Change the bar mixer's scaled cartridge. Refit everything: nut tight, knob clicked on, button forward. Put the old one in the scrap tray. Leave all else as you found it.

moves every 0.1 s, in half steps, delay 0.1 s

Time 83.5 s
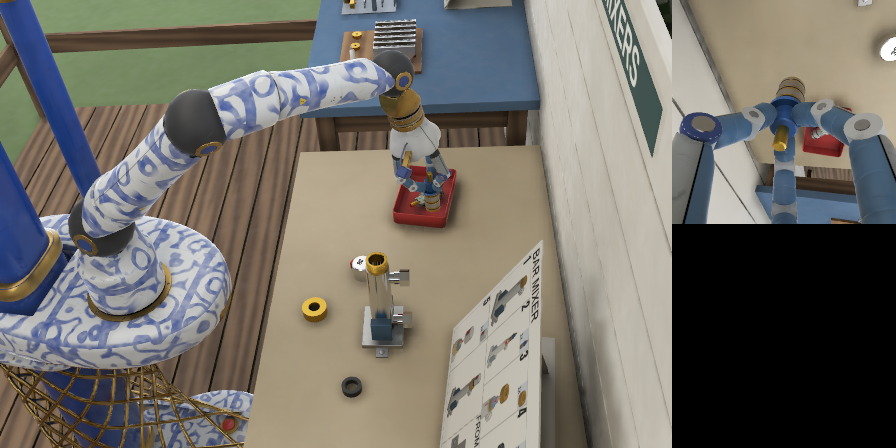C543 R511732524521598505430511570016t500485646i514508645m486509646e429660484

R411490414e411450454
R418498421
R430502430500500504500
R446510449
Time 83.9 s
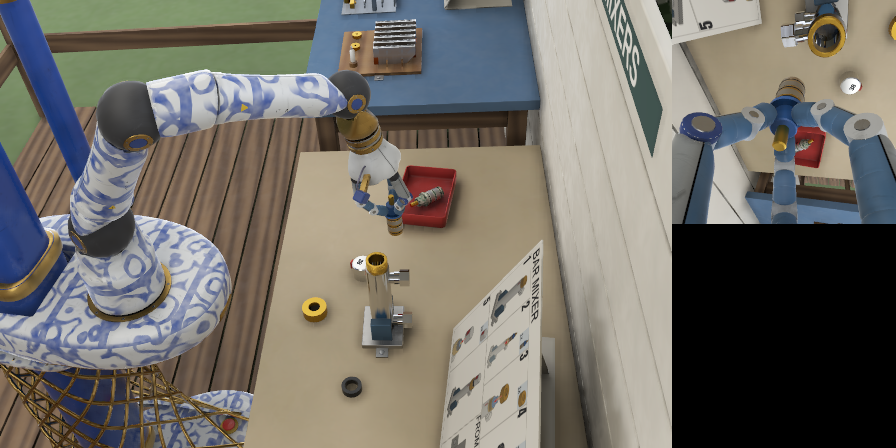C543 R494730507520598505429511570016t500485646i514508645m486509646e410649475

R463520465
R480528479
R492530491m521485486
R498520496
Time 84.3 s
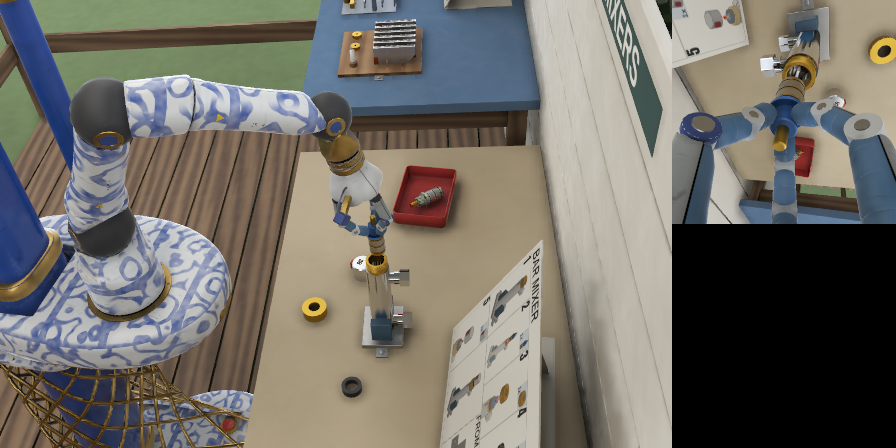C543 R487734501519598505429510570016t500485646i514508645m486509646e402645473

hold
hold
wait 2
R499500502
R499504502499500502500
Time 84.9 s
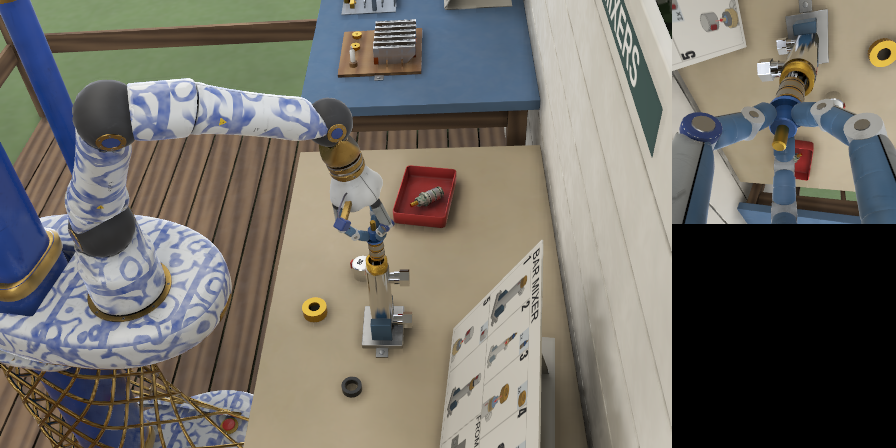C543 R487736500519598505429510570016t500485646i514508645m486509646e403646473

R499506502498500503500
R497506501
R497506501
R497508501
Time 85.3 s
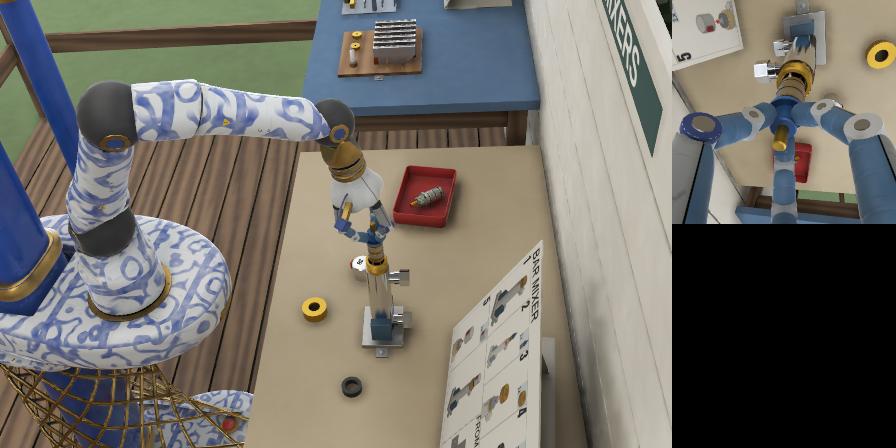C543 R487738501517598504429510570016t500485646i514508645m486509646e404646473

R500510500
R500510500
R500510500
R500510500
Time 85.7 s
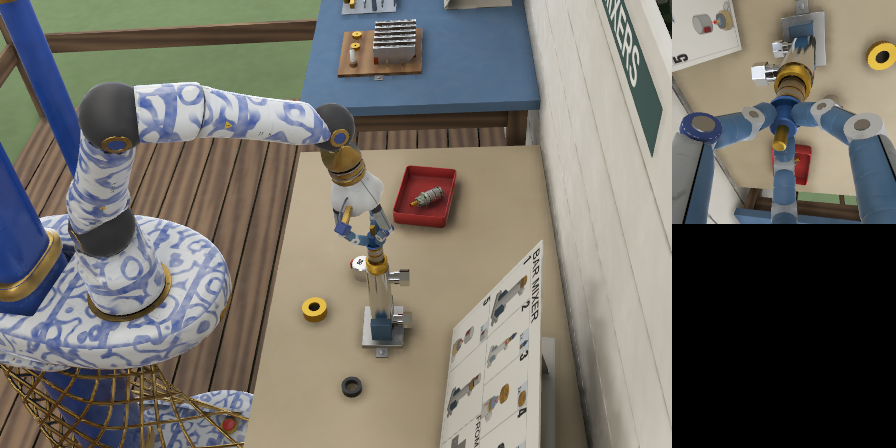C543 R487740501517598504429509570016t500485646i514508645m486509646e405647472

R500510500
R500510500
R500510500
R500510500
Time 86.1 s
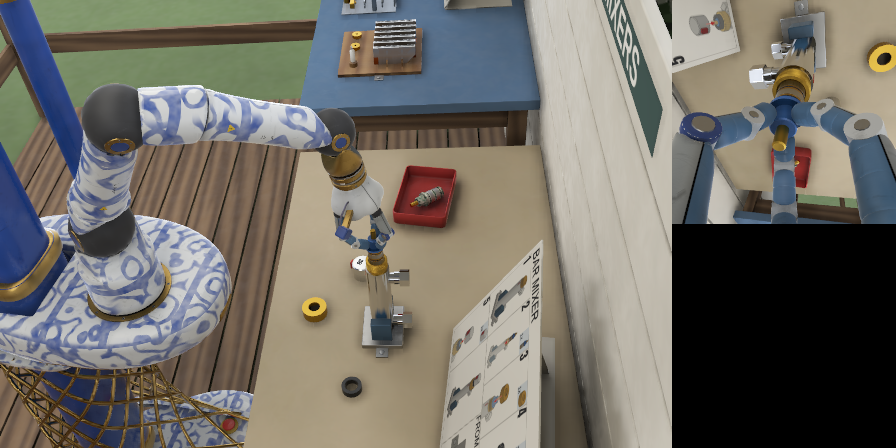C543 R487742501517598504429510570016t500485646i514508645m486509646e406647472

R499510502
R499510502
R500510500
R500510500
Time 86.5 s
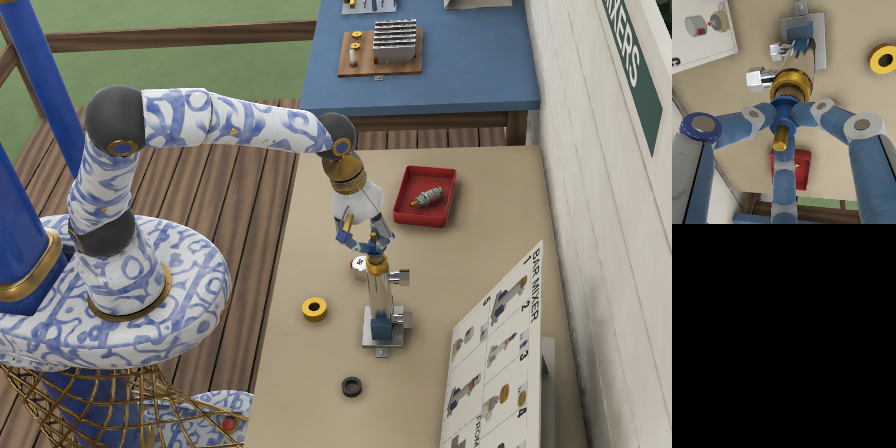C543 R486745501517598504429510570016t500485646i514507645m486509646e407648472

R500510500
R500510500
R500510500
R500510500
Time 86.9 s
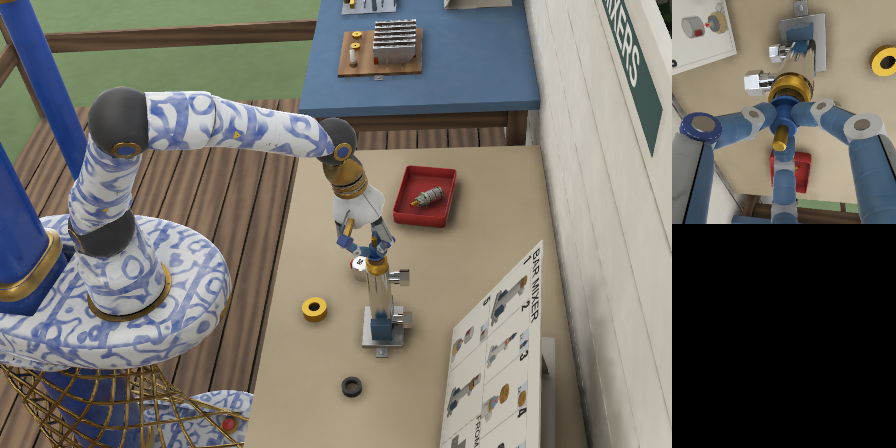C543 R487747501517598504429510570016t500485646i514507645m486509646e408649471

R500510500
R499510502t500518490i480489488m520485486
R499510502
R500510500
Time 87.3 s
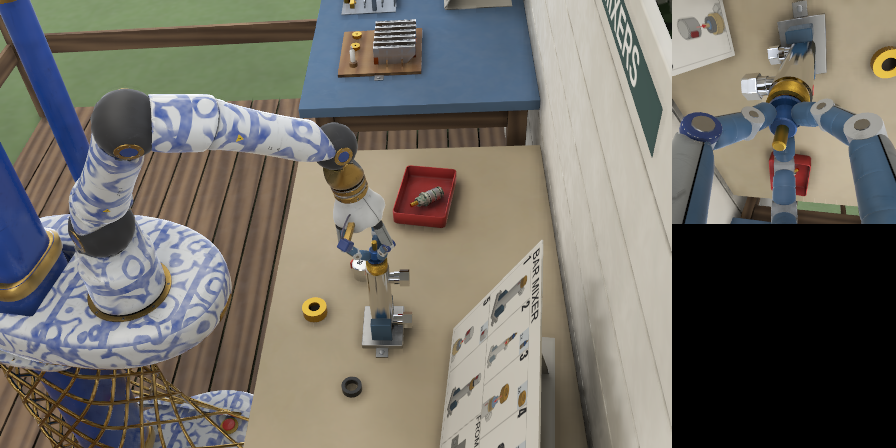C543 R486749501517598504429510570016t500484646i514507645m486508645e409649471

hold
R499502502
R500500500
hold
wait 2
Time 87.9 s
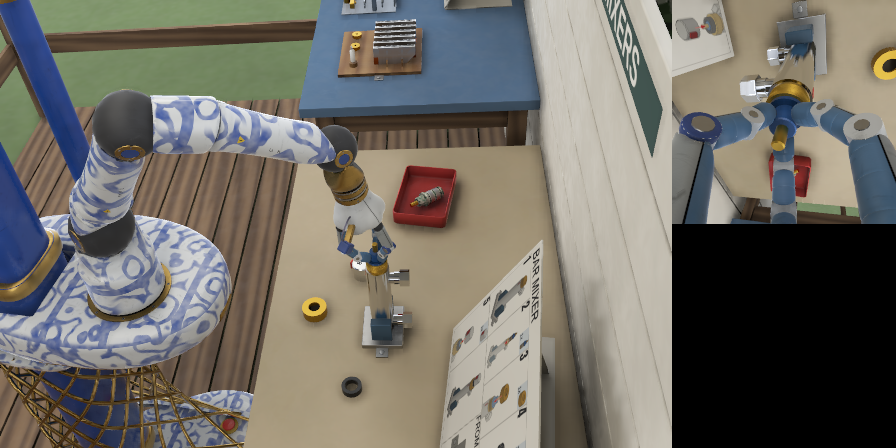C543 R487750501517598504429509570016t500484646i514507645m485508645e409650471

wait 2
R499500502t500511494i488493493m513491492
Rt500502499i498499499m502498499
R499500502500502500500t500499500i501500500m499500500
R500498500
R500486500i500501500m500501500
R499466502497498501500t500500499i501501500m499501500
R496438502497494501500t500493500i506504500m494504500
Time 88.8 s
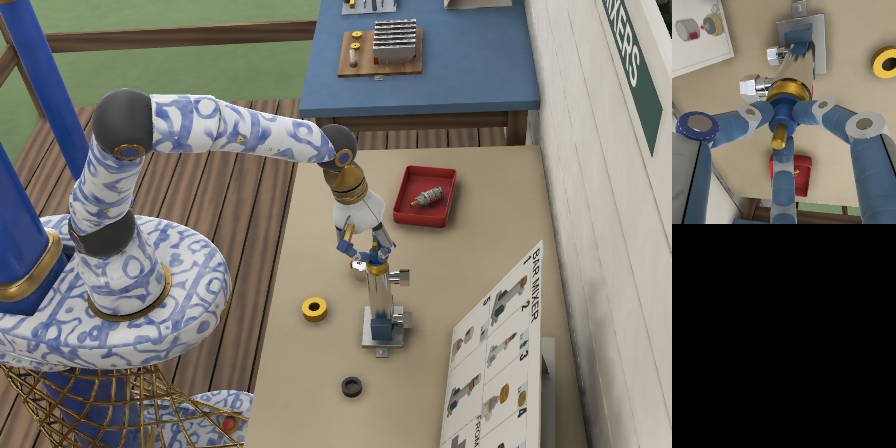C543 R486750501517598504430509570020t500482647i515508646m484509646e408649471

R485422505499490502500t500496500i503502500m497502500
R450438515498480503500t500492501i507504501m493504501
R414464529496468507500t500490500i510506501m490506501
R393488538495462509500t500485500i514508501m486508501
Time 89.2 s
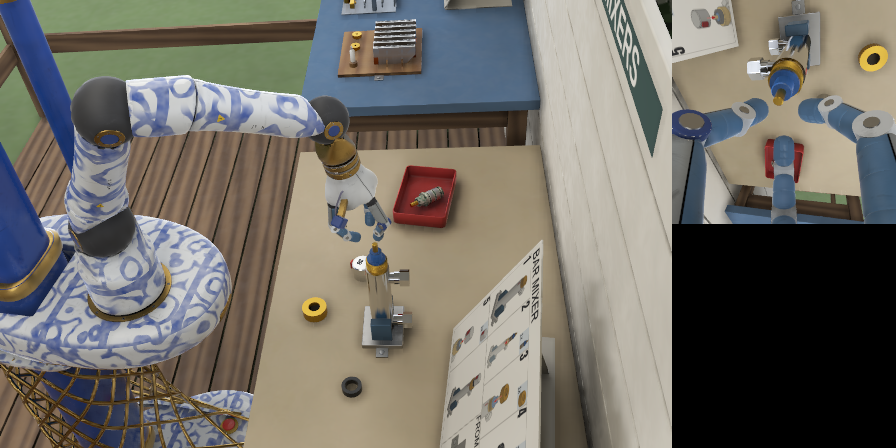C543 R482736502516599504424510564030t500477646i519511646m480512646e400644475

R390508539494460510500t500488500i511507500e427470543
R397538535494458510500e452484528
R411566530495456513500i503502500e486496504
R443590518496456511500
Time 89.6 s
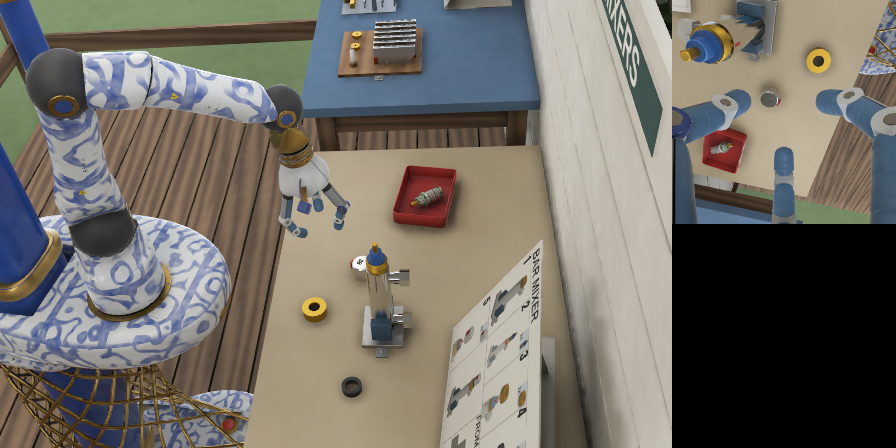C543 R463736509511599503411509544058t500463647i532518647m467519647e386638483

R472608509497460510500
R490618506497464510500
R498618503496468507500
R502610501496476502500
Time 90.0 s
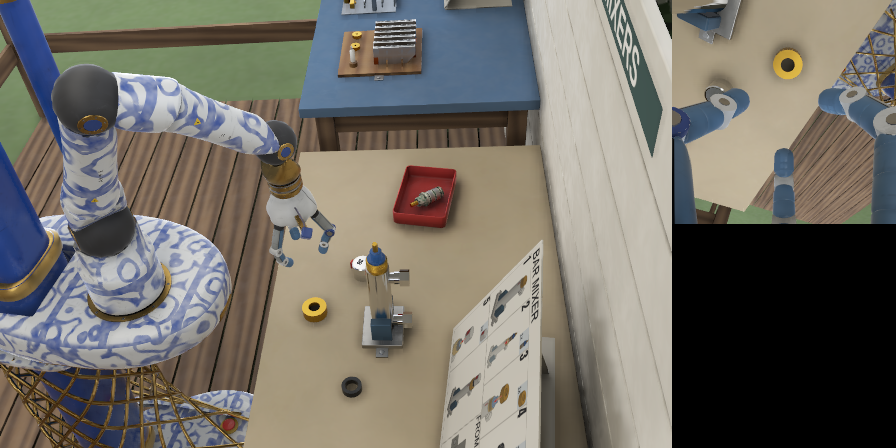C543 R452759512502600502401502512062t500461647i533519647m466520647e399643476

R500598500497484501500
R498572499
R500546500
R501522498
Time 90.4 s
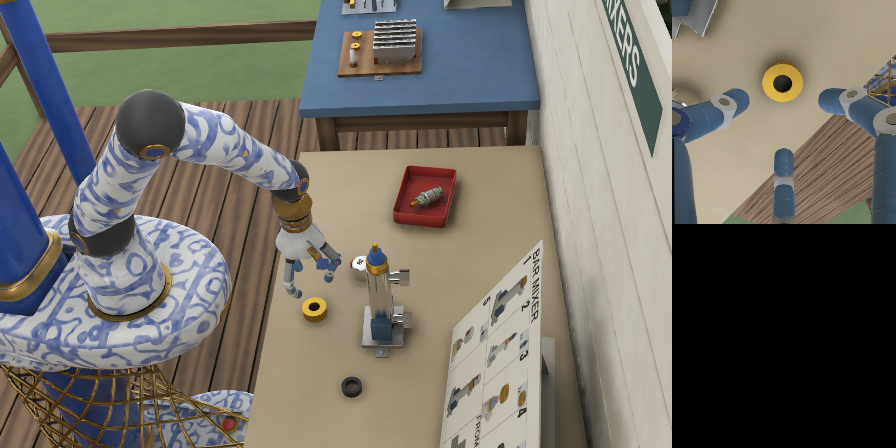C543 R452779513499600500400499499062t500461647i533519647m466520647e416653474

hold
hold
hold
hold
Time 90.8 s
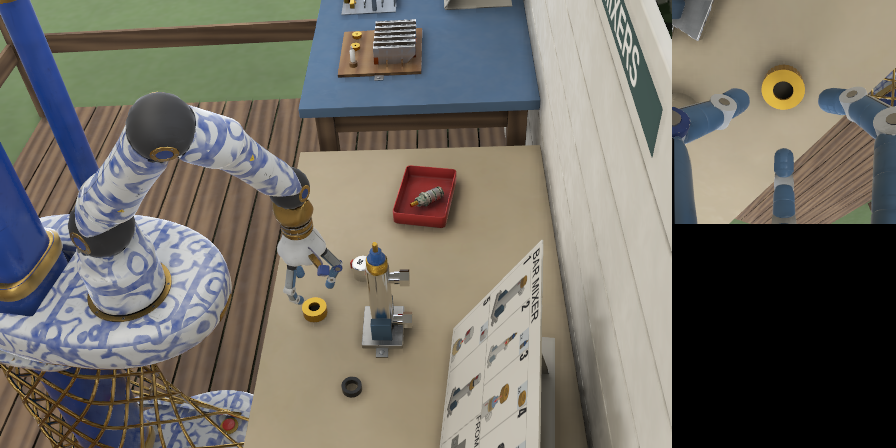C543 R452782512500600500400500499062t500461647i533519647m466520647e419654475

R500514500
R499532502
R499548502
R500556500t500503500i497498500m503498500
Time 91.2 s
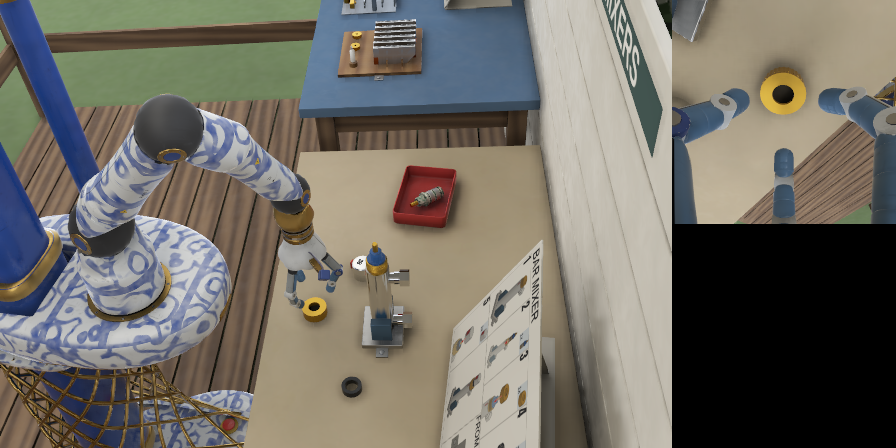C543 R452786513500600500400500499062t500461647i533519647m466520647e421656476

R500554500t500509500i492496500m508495500
R500546500t500503499i496498499m504498499
R500538500t500512497i484491495m516491495
R500532500t500503500i497498500m504498500
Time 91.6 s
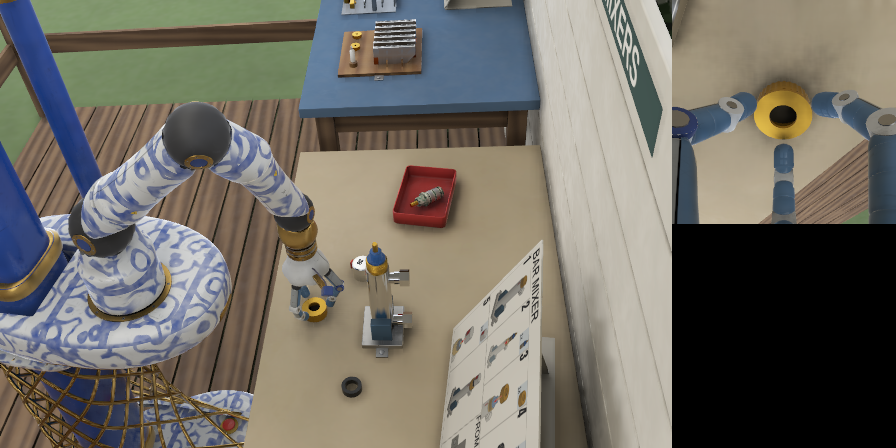C543 R452797513500600500400500500050t500467646i528516646m471516647e429662479

R500520500t500500501i501500501m499501501
Rt500509497i488492496m512493496
Rt500521491i474484486m526485486
Rt500528486i466480478m535480478
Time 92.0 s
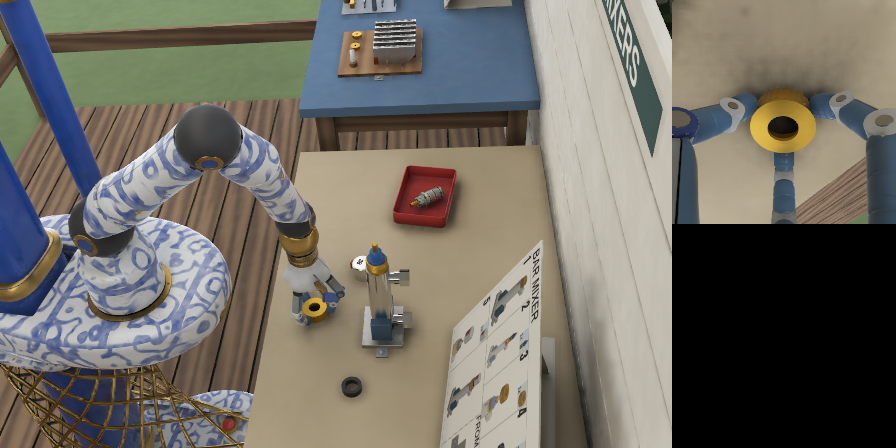C543 R452800513500600500400500500045t500469646i526515646m474515646e432665481

Rm533481480
Rt500526488i467481479
R500496500i467480479
R500482500
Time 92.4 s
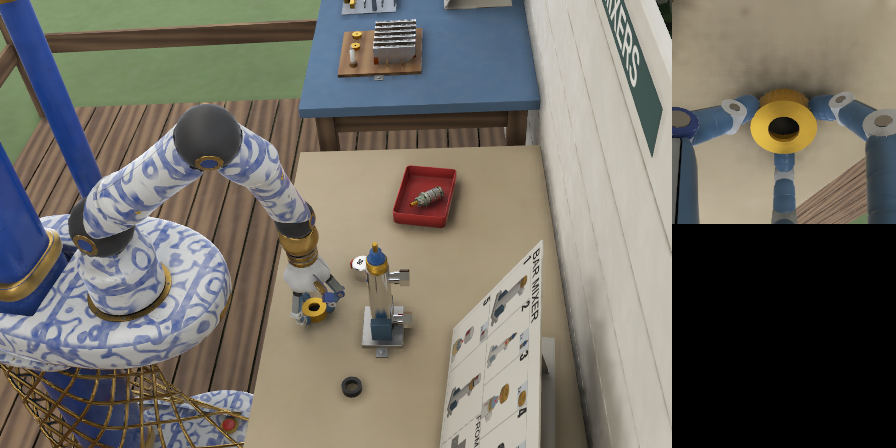C543 R452800513500600500400500500043t500470645i525515646m475515645e432665481

R498464499
R498434499500496500500
R498408499500492500500
R499388497500488500500
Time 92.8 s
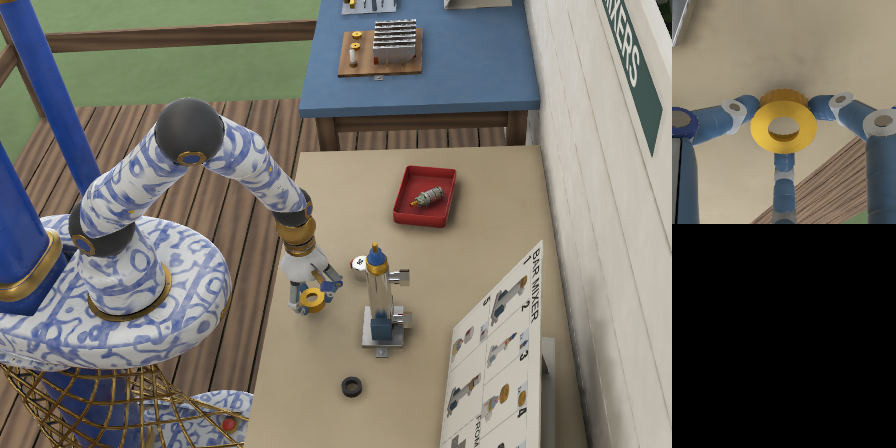C543 R452790513501600500400501498043t500470645i525515646m475515645e427660478

R500378500501482503500
R500374500501480503500
R500374500501480503500e408458487
R501374498499478502500e417466492
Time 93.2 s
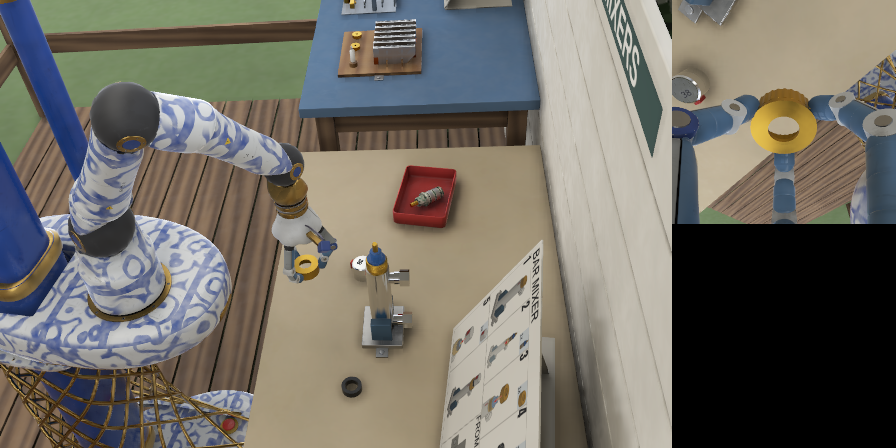C543 R452765513501600500401501486043t500470645i525515646m475515645e408648474

R509376496499476502500e438484479
R537388487501474503500e485518441
R567406476501474503500e533548418
R594440464501474503500e568562429
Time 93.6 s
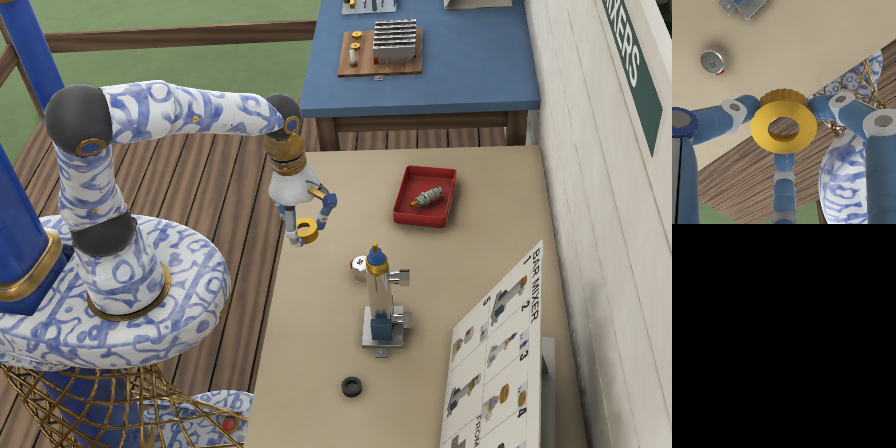C543 R457741511501600500405501468043t500470645i525515646m475515645e395645468

R611470460499476502500e588572447
R618490459499478502500e594576464
R611502460498480499500e583568483
R579526471498486499500
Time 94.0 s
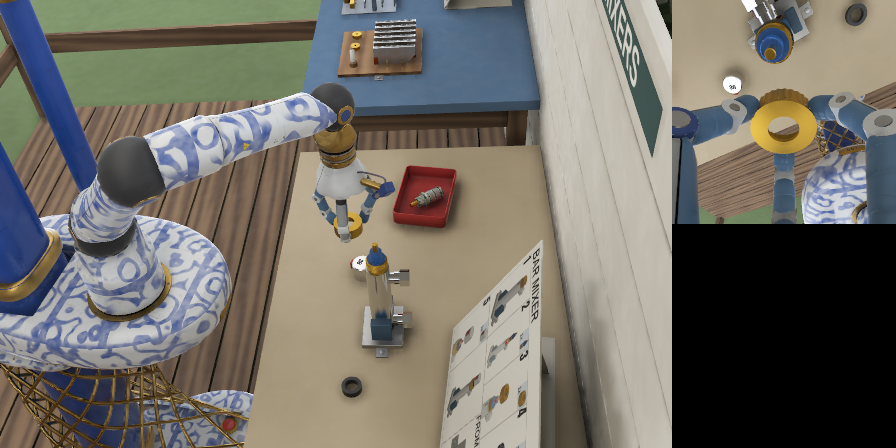C543 R479735503499600501412500453043t500470645i525515646m475515645e411659456

R541546484
R517548494
R506536497
R501520498
